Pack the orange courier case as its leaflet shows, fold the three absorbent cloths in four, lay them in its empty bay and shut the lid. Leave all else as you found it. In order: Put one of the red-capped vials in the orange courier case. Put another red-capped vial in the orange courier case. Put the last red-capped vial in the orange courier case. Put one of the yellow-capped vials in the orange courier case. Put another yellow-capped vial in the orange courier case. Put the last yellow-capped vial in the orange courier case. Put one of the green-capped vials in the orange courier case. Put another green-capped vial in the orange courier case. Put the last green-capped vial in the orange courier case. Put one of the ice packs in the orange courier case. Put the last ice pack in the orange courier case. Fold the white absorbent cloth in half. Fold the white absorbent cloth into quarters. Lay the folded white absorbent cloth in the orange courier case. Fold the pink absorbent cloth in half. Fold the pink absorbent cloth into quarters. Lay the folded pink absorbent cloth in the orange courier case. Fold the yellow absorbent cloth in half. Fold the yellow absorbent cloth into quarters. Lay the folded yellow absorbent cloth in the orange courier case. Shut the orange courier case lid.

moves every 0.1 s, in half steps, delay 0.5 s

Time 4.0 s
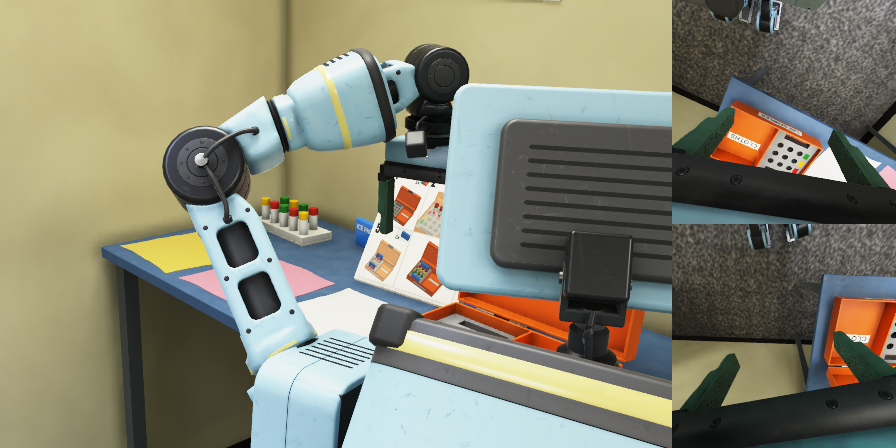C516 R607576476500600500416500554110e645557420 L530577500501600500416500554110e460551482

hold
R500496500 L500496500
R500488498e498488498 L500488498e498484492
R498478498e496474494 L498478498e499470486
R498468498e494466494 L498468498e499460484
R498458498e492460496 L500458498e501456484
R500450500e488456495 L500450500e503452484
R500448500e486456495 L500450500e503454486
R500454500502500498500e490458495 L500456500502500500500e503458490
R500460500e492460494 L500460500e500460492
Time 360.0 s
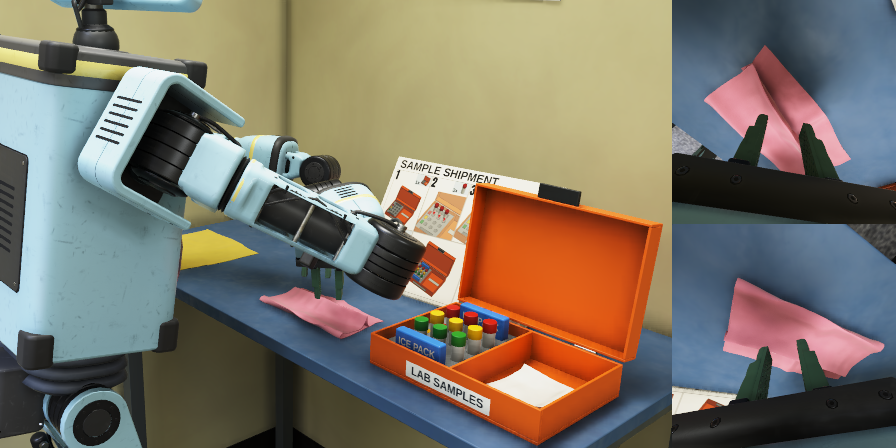C516 R497641611502596527400500508030e518590522 L489642640500599485600499495038e416578670

R520504497494468498500 L485504513500466500500
R520506499494468498500e505484510 L485504513502466500500
R520506499494466498500 L485506513502466500500
R520504499494466498500 L485506513500466500500
R518506499494468500500 L487508509500468500500
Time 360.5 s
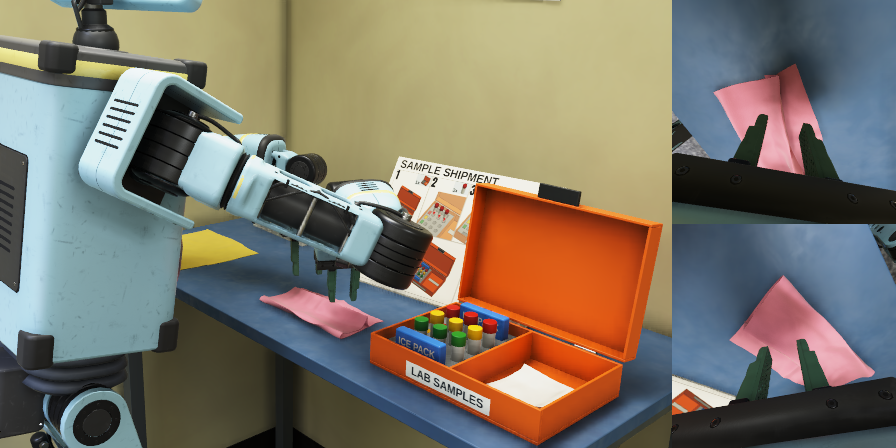C516 R504642609496597522403502476030e519586521 L484643644504599486596500528038e409578675

R516506499494472500500 L489506509502472500500
R514508499496474498500 L494508506500478500500
R510512499496480498500 L496514504500488500500
R508516500498490498500 L494522504
R506522500500496500500 L496528504
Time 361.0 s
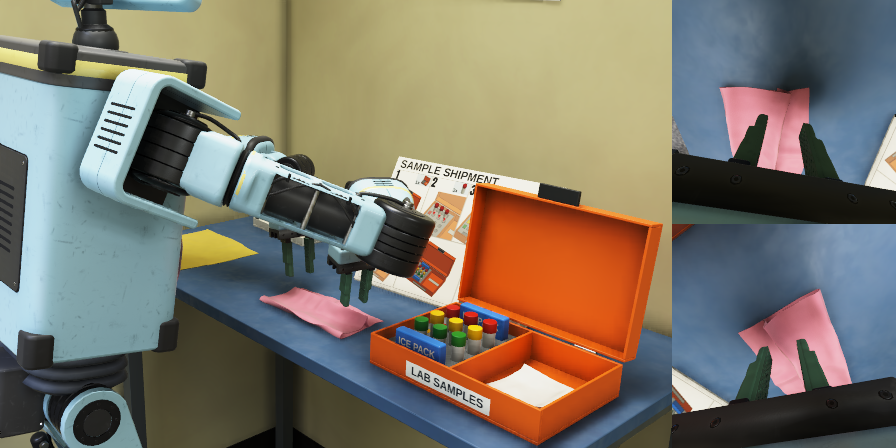C516 R509644609492599515416501446030e520583524 L481644647508599488582500557038e404580679

R504526498 L500532502
R500528500 L500530500
R500524500 L500524500
R500514500 L500514498
hold
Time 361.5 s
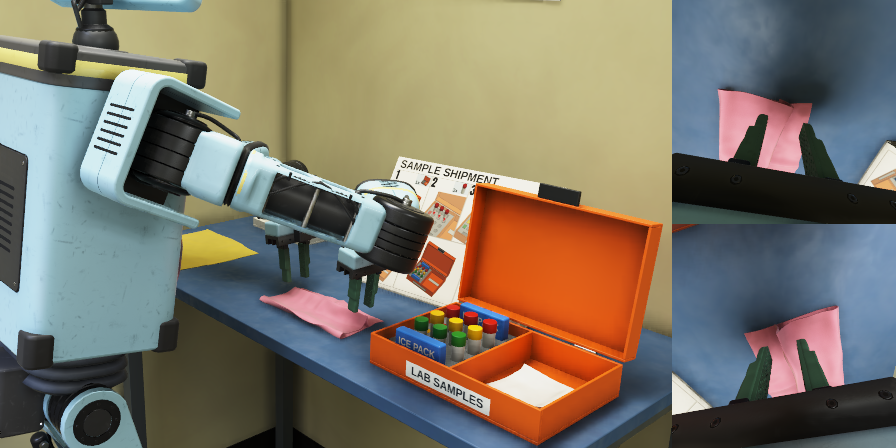C516 R512648609491599511425500434030e520583526 L479649649509599489575500566038e402582679

L500500500
hold
L500498500
L502492498
L506484494
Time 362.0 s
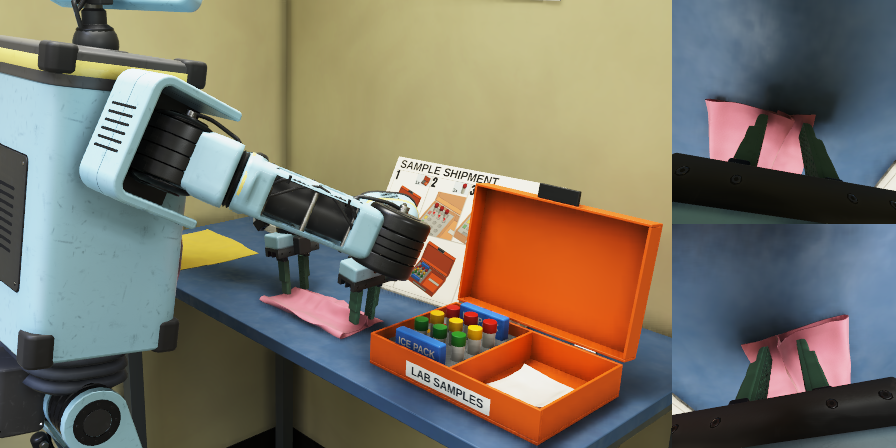C516 R512653609491599511425500434030e519585526 L479654648509599489575500566038e402585677

L511482489e514486499
L513484485
L515490481
L517496479
L517502479
L515508483
L507512490
